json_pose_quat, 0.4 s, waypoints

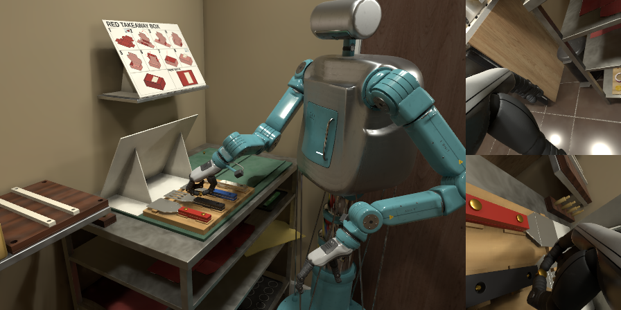R 528 -49 923, 5 -27 -96, 100 -6 7, 2, tips 18 34 106, 19 57 108, 6 44 65. L 270 330 804, 0 0 -100, -100 0 0, 96, tips 15 12 123, 21 -106 124, 4 -106 125. Base. Camera 699 999 1432, -25 -91 -32, -96 26 0
{"right": {"position": [0.528, -0.049, 0.923], "rotation": [0.117, 0.726, 0.674, -0.073], "gripper": 0.002, "thumb": [0.018, 0.034, 0.106], "index": [0.019, 0.057, 0.108], "middle": [0.006, 0.044, 0.065]}, "left": {"position": [0.270, 0.330, 0.804], "rotation": [0.000, -0.707, 0.707, 0.000], "gripper": 0.096, "thumb": [0.015, 0.012, 0.123], "index": [0.021, -0.106, 0.124], "middle": [0.004, -0.106, 0.125]}, "base": [0.000, 0.000, 0.000]}

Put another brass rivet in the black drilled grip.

{"right": {"position": [0.528, -0.046, 0.918], "rotation": [0.116, 0.725, 0.676, -0.070], "gripper": 0.000, "thumb": [0.018, 0.036, 0.105], "index": [0.019, 0.054, 0.106]}, "left": {"position": [0.269, 0.330, 0.805]}}
